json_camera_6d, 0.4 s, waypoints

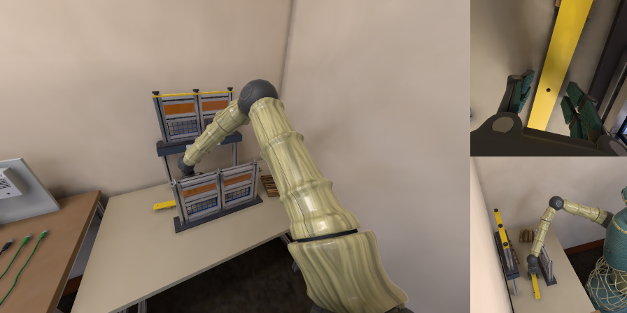R -240 232 894, 1 87 50, 29 48 -83, 61. Base. Head -31 30. Camera 678, 0 -87 -50
{"arm": {"position": [-0.240, 0.232, 0.894], "rotation": [0.958, -0.149, 0.244, 0.286, 0.477, -0.831], "gripper": 0.061}, "base": [0.000, 0.000, 0.000], "head": [-0.540, 0.523]}

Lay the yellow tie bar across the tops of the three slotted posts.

{"arm": {"position": [-0.240, 0.231, 0.894], "rotation": [0.958, -0.149, 0.245, 0.286, 0.477, -0.831], "gripper": 0.027}, "base": [0.000, 0.000, 0.000], "head": [-0.539, 0.524]}
